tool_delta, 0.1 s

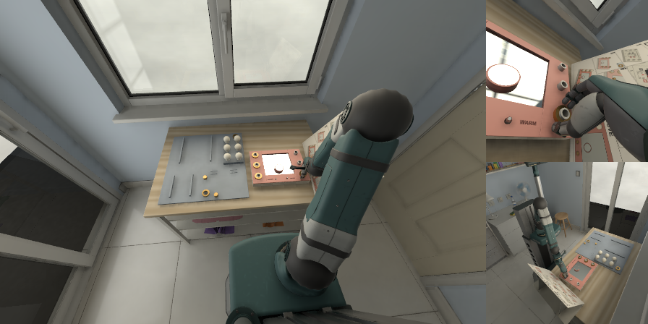R 315 716 492, -1 100 2, 39 -2 92, 43, tips 15 18 124, 21 75 125, 4 76 125. Base. Head -5 52. Camera 1528, 0 79 62, 100 0 0

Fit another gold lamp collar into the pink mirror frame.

R502499492500500500501t500499500i500500500m500501500 B500500500
